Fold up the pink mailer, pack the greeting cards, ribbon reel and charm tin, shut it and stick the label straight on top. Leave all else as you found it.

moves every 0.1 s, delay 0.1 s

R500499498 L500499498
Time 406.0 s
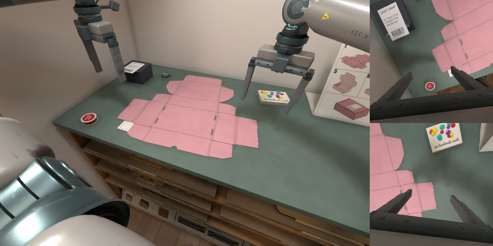C544 R568581355500600500583500445128e612527283 L432570385500600500583500445128e376509320 E534543

L509496490500502500500
L522492476500506500500
L533487464500509500500
L538485458500510500500
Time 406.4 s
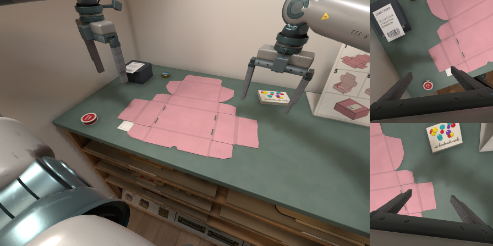C544 R568581355500600500583500445128e612527283 L438568379500600500580500440128e377507319 E534543

L540485456500511500500
L540486457500511500500
L541486457500511499500
L541486456499511499500
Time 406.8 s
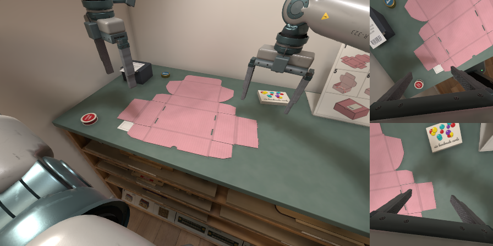C544 R568581355500600500583500445128e612527283 L451564365499600501572501431128e380499317 E534543

L532488464499509499500
L519493478
R500499499
hold
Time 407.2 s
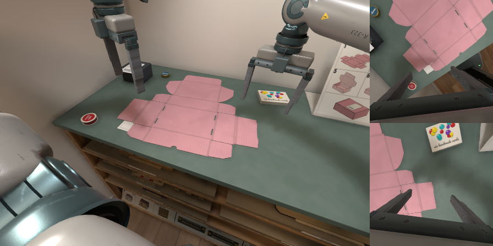C544 R567581355500600500583500445128e612527284 L459561356500600501566501425128e384494317 E534543

hold
hold
L501498498
hold
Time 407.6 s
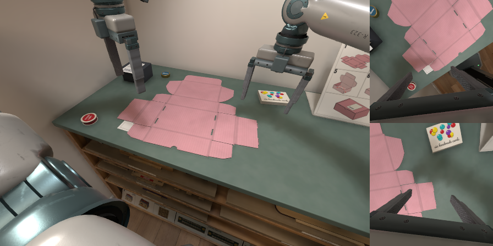C544 R568581355500600500583500445128e612527283 L459561356500600500566500425128e384494317 E534543

L501498498
L501497497
hold
hold
hold
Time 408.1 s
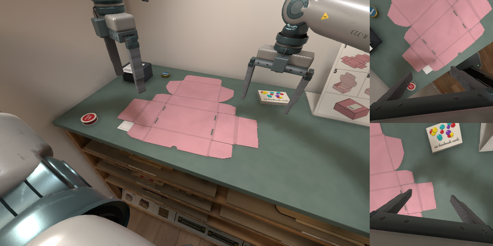C544 R568581355500600500583500445128e612527283 L460560356500600500566500425128e384494317 E534543

hold
B500498505
B500494517
B501488532
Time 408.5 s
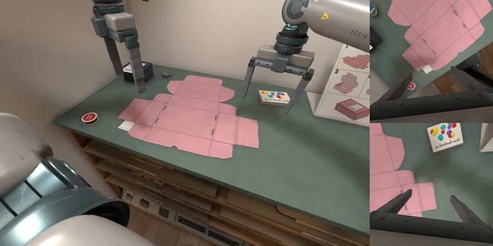C544 R568581355500600500583500445128e612527283 L460561356500600500566500425128e384494316 E534543

B501482545
B501478556
B501475564
B502474570
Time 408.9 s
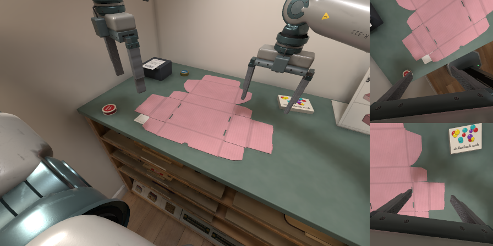C544 R568581355500600500583500445128e612527283 L460560356500600500566500425128e384494316 E534543

B502473572
B502474569
B502476563
B502479555
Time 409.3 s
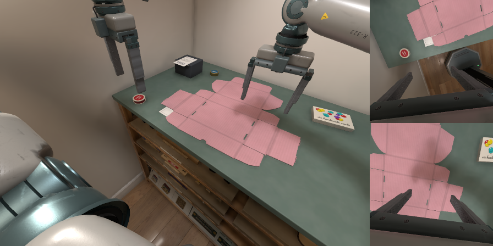C544 R568581355500600500583500445128e612527284 L460560356500600500566500425128e384494317 E534543

B501484544
B500489530
B500495514
hold
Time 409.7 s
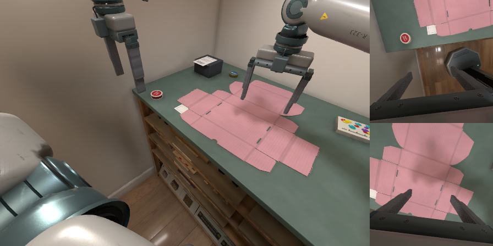C544 R567581355500600500583500445128e612527284 L460560356501600500566500425128e384494317 E534543

hold
hold
hold
hold
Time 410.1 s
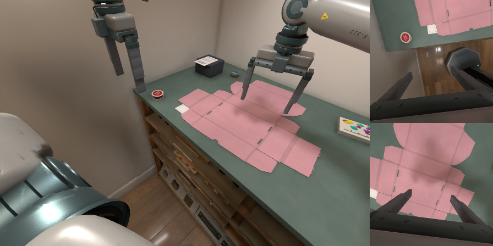C544 R568581355500600500583500445128e612527283 L460560356500600500566500425128e384494316 E534543

E488498
E462494
E434490
E420488
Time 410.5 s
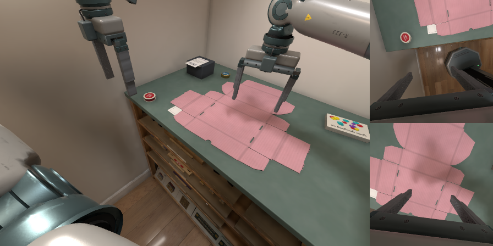C543 R551581362500600500590500456128e604527297 L443561349500600500575500434128e373494300 E527542

E428490
hold
hold
hold
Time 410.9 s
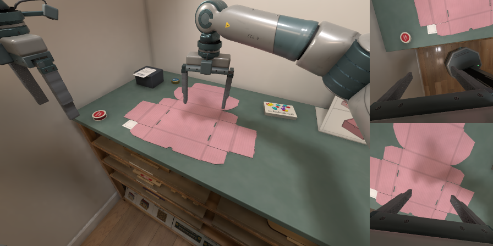C541 R516582370500600500598500479128e584528319 L416562331500600500589500455128e359495267 E513540

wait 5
L500499499
L499499498
L497499498
L496500497501500499500
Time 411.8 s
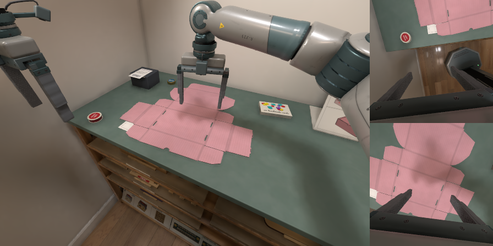C540 R515582370500600500598500480128e583528320 L415562330500600500589500455128e359496265 E512540

L494500497501500498500e494507495
L492501496e493508493
L490501495501501498500e493508492
L490501495501501498500e491511492
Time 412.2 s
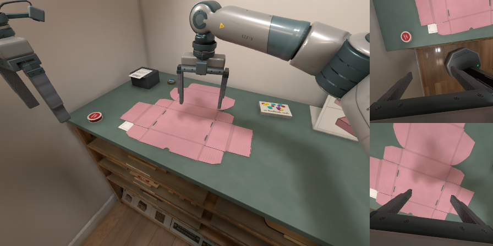C540 R515582370500600500598500480128e583528320 L412562329502600501589498455128e356498263 E512540

L489502495501501497500e490514491
L488504494500501497500e489516491
L487505494500502497500e488518491
L487506493501502496500e487521491
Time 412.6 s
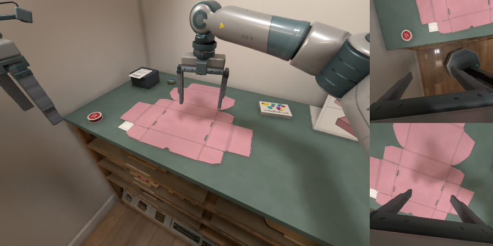C540 R515582370500600500598500480128e583528320 L408563328506600502589495454128e352504259 E512540

L488507493501503496500e487522491
L489508494501503496500e486525491
L490510494501504495500e487526493
L491511495501505495500
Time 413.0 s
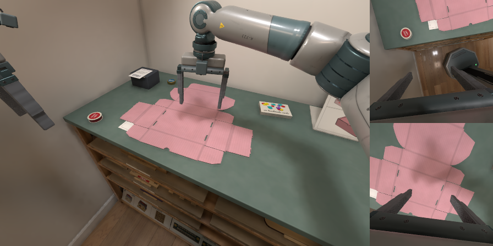C540 R515582370500600500598500480128e583528320 L404566326512599503587491451128e347513255 E512540

L493513495501506495500
L495514496501507495500
L498514497501508495500e489534502
L500515498501509495500e490536505
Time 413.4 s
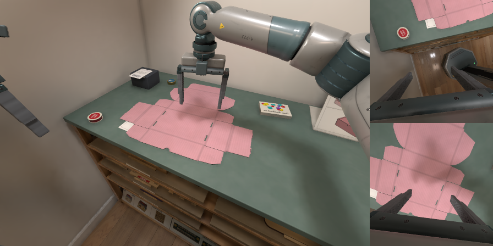C540 R515582370500600500598500480128e583528320 L401571325519598503582486445128e343524253 E512540

L503515499501510495500e491537508
L505515500502511495500e493537511
L508515502502512495500e494536513
L511514503502513496500e496535518
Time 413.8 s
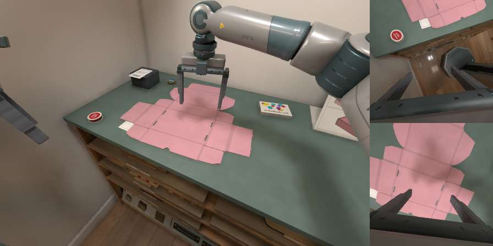C540 R515582370500600500598500480128e583528320 L402577325525597502574482435128e340535256 E512540

L514514504502514496500e499533523
L516512505502514497500e500532525
L518511507503515497500e502529527
L519509508503516498500e503526530
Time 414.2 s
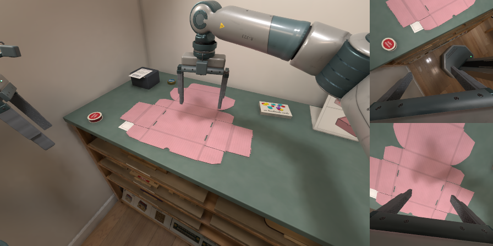C540 R515582370500600500598500480128e583528320 L406582327530595500561481423128e340546263 E512540

L520507508504517499500e506522530
L522505509504517499500e507519532
L522503509504517500500e509515532
Re498499500 L522501509504517501500e510511533
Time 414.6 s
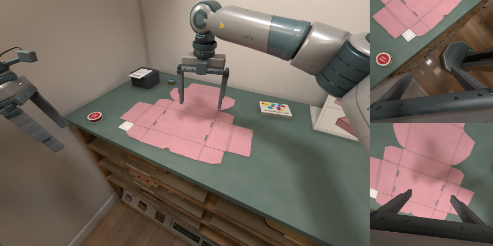C540 R515582370500600500598500480128e583528320 L413584331531595498544483412128e342553273 E512540

L523499509504517502500e512507533
Re498500500 L523497509505517503500e513503534
Re498500500 L523495510505518504500e514498535
L521495509505517504500e514496530
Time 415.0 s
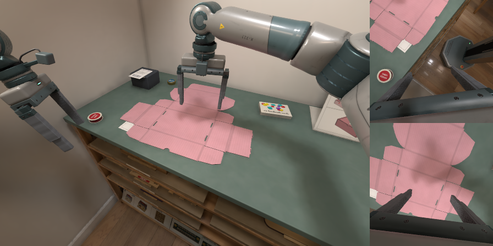C541 R515583370500600500598500480128e583528319 L421585334529596496526489404128e346555284 E512540

L519493508505516505500e514493529
L517492507505515505500e514489526
L516491507505514506500e514487525
L515491506505513506500e514488524
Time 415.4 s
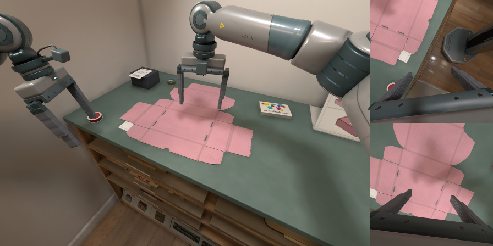C541 R515582370500600500598500480128e583527319 L427583337522597497507495400128e351551293 E512540

L514490506505513506500e514486522
L512490505505512506500e512485518
L511490505504511506500e512485517
L509489504504510506500e512484515
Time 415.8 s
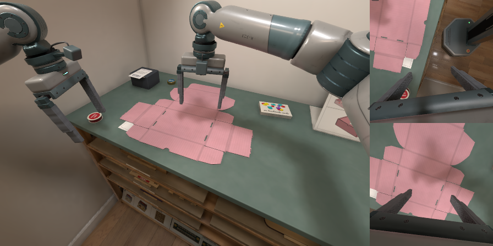C541 R515582370500600500598500480128e583527319 L431580340515599499492501400128e355546300 E512540

L508489504504509506500e512484514
L507490504504508506500e510486512
L506491503503507505500e510485510
L505492502503506505500e508487508
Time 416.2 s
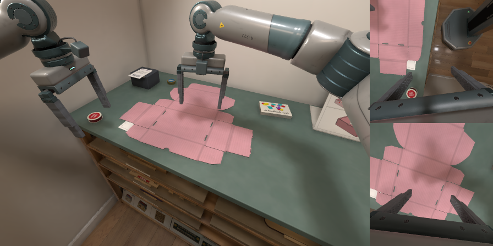C541 R515582370500600500598500480128e583527319 L433577341508600503481504402128e358540304 E512540

L504492502503505504500e507489506
L503493501502504504500e506491506
L503494501502503503500e505493505
L502495500501502502500e503495503
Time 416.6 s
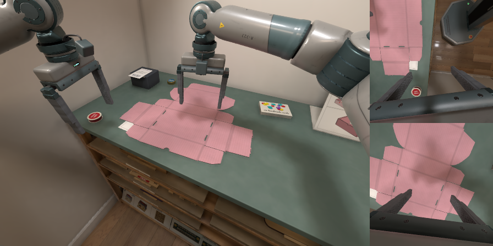C541 R515582370500600500598500480128e583527319 L434574342503600505476505403128e360536306 E512540

hold
L501498499
hold
hold
hold
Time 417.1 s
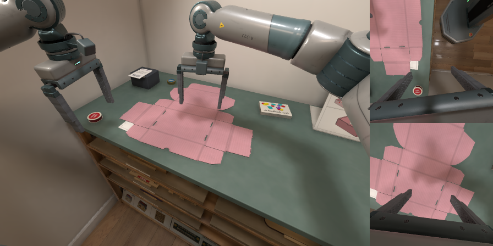C541 R515582370500600500598500480128e583527319 L435574343502600505474506404128e361536306 E512540

hold
hold
L500500498
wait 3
R502501502499507503467 L520504498501500500460
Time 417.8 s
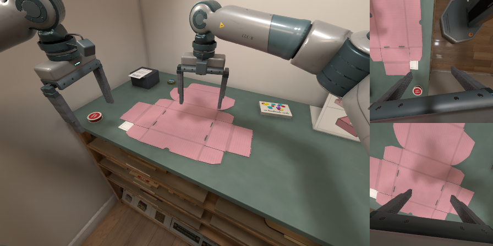C541 R515582370500600500598500480128e583527319 L435574342502600505474506404128e361536306 E512540

R503502506497514505500 L540509497501500501460
R504504509496519507500 L556513497500501501460
R505505511496521508500 L560514497e539490538
R504505510496521508500 L560515496e542491537
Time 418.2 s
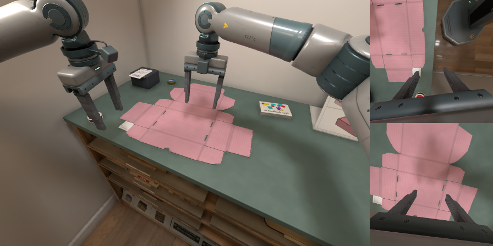C541 R516583372493600496592505461095e585530320 L450578342501600506474506404081e371533317 E512540

R503503510497521508500 L559515495e543492535
R502503509497521508500 L559515495
R503504509496521508500 L559514496501500499500
R503505510496522508500 L560514496
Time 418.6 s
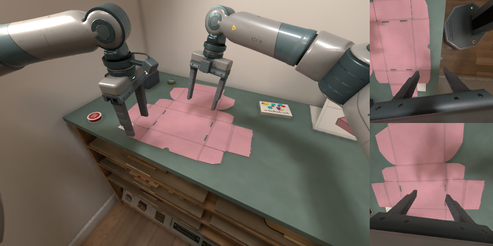C541 R517585376483598495579511439095e588533320 L470583341501600506474506404081e386530329 E512540

R504505510496522508500 L559516496
R503505509496521508500 L555521496
R503506509496521508500 L548526496e545507522
R502506509497521507500 L535530497
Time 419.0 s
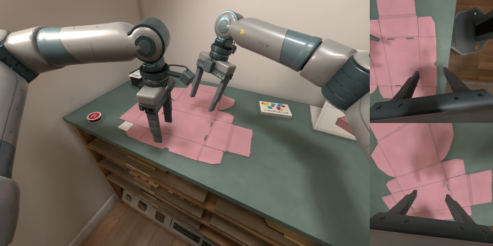C541 R517587380472596496559514421095e591537319 L489590340501600506474506404081e404531338 E512540

R501507508497521507500 L521529497
R500507507497521508500 L509524498
R500508507496521508500 L503518498
R500508506496521508500 L501513499
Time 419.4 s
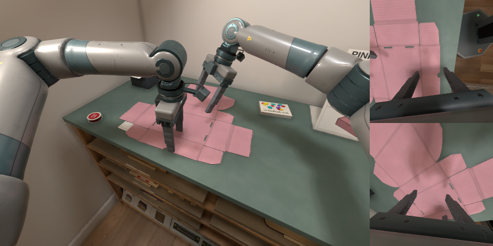C541 R518590383463593500536514408095e596541318 L494600340501600506473506404081e409535341 E512540

R500509505496521508500 L501510499
R500510505496521508500
R499510504496521508500
R498510503496521508500
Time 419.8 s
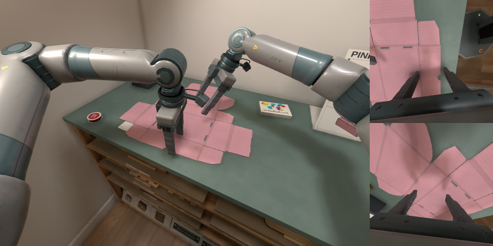C541 R517594385456590505511511401095e602545317 L494602340502600506473506404081e408537342 E512540

R497510502496521508500
R497510502496521508500
R497511502497521508500
R497512501497521508500
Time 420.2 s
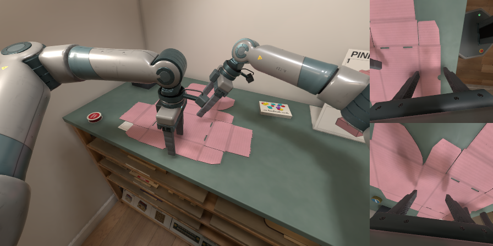C541 R516598386450586513485506401095e607549315 L494602340502600506473506404081e408537342 E512540

R497511500496521508500
R497511500497516506500
R497511500498511504500
R496511500499506502500
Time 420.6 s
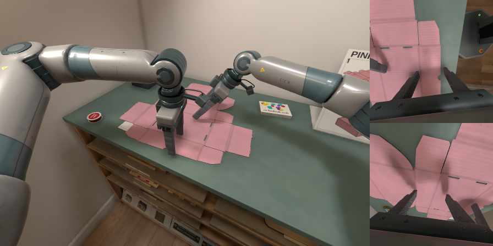C541 R515602387447582521464501407095e611552313 L494602340502600506473506404081e408537342 E512540

R496510501
R497509501
R497507500
R498507500
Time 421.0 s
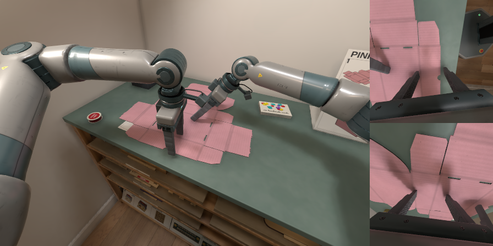C540 R514604388447582522462500407095e611553314 L494602340502600506473507404081e408537342 E512540

hold
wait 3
L499500500
L498500501
hold
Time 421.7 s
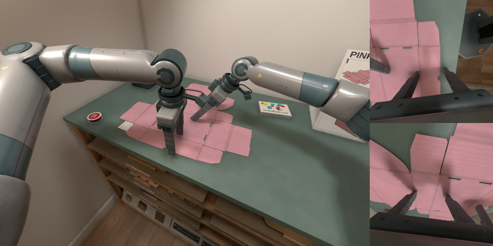C540 R514604388447582522462500408095e610554314 L494602340502600506473507404081e408537342 E512540

L499500501
hold
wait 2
R498510500 L500503500
R498512500 L501507501
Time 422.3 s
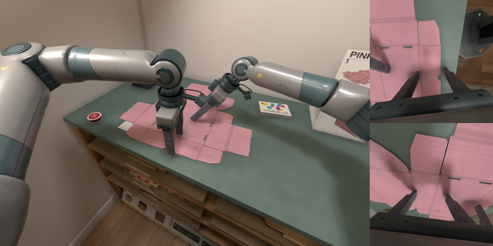C540 R514604388447582522462500408095e610554314 L494603341502600506473507404081e408538342 E512540

R498513500 L501510502
L501510503
L502507505
L502503507
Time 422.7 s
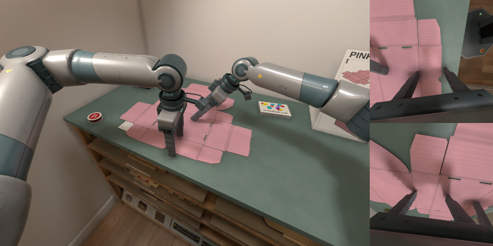C540 R514604388446582522462500408095e611554314 L494606342502600506473506404081e408540343 E512540

L503502508
L504501510
L503500508499500494500
L503499507498500487500
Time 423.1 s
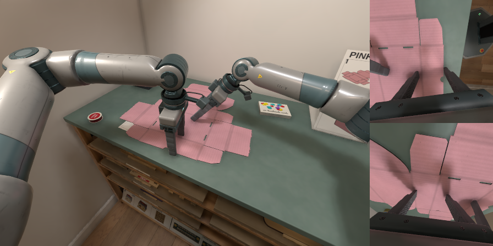C540 R514604389446581522462500407095e611554315 L495606344502600504473504404083e409541344 E512540

L502499506497500481500
L502498505497501480500
L504499505498507485500
L506499505500513492500e490508496
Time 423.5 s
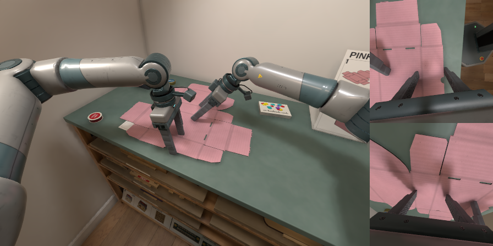C540 R514604389446581522462500407095e611554314 L495605344522598497471504404083e397547339 E512540

L507500503502517497500e501503501
R498513498 L507499502504518499500e506500503
L505495502508511501500e507494503
L502490504512502502500e506486501
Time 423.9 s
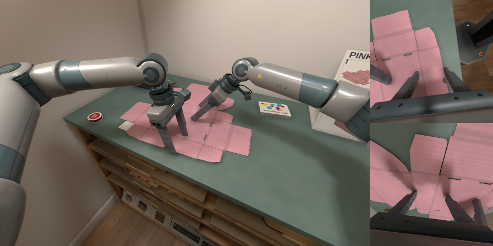C540 R514604389446581522462500408095e611554314 L497605343522597494453505412083e398548340 E512540

L501484506516495504500
L501480507518492506500
L502478509518491508500
L503477510516491508500
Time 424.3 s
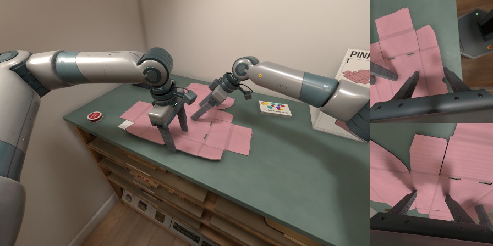C540 R514604389446581522462500408095e611554314 L497600344515598513459518411083e403539341 E512540

L504476512511494505500
L506477514
L507479515
L507481516501499500488
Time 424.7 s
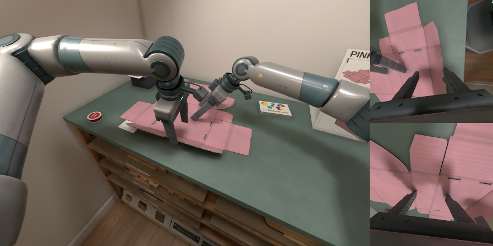C540 R514604389446581522462500408095e611554314 L498592348508597522462523410082e408532341 E512540

L507485516
L508489517499500499477
L508495517498500497500
L508500518496501495485
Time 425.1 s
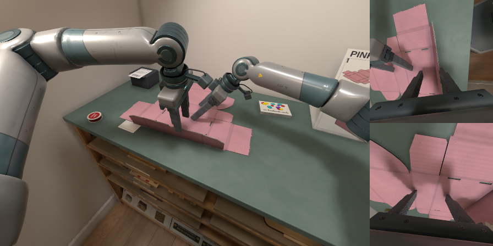C540 R514604389446581522462500408095e611554314 L500588353509598520463522410055e410531342 E512540

L508505520496502493500
L509509522497502492489
L508515522497502492500
L508519521498502492492
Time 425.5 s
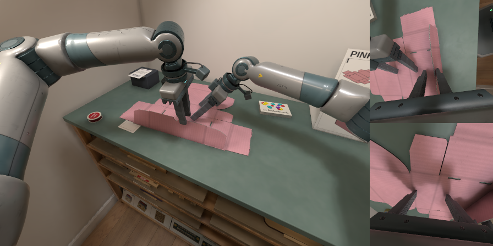C540 R514604389446581522462500408095e611554314 L503590360517597515463521410030e408536342 E512540

L507523518498501494500
L506522516499501495500
L505523511e500513502
L504525510e500513502
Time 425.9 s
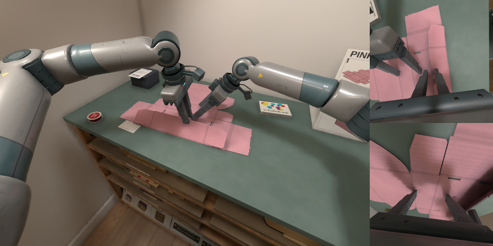C540 R514604389446581523462500408095e611554315 L505595365523596513462521410024e406542343 E512540

L503525508
hold
hold
hold
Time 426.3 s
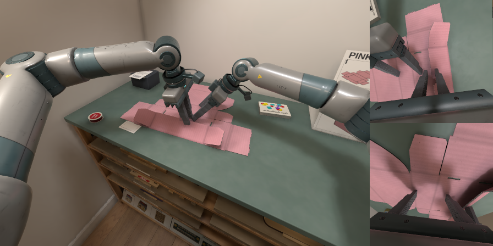C540 R514604390446581523462500408094e611555315 L505598366523596513463521410023e407543344 E512540

hold
hold
hold
hold
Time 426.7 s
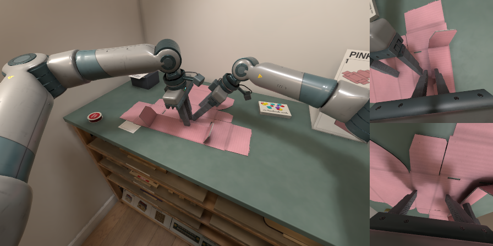C540 R514604389446581522462500408094e611554314 L506600367523596513463521410022e407544343 E512540

hold
hold
hold
hold
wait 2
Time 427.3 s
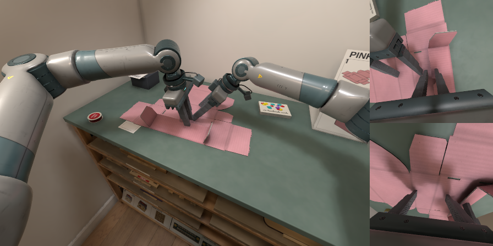C540 R514604389446581522462500408094e611554314 L506600367524596513463522410022e407544343 E512540

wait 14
L500506500
L498497496
L496486491
L493477483500499502500
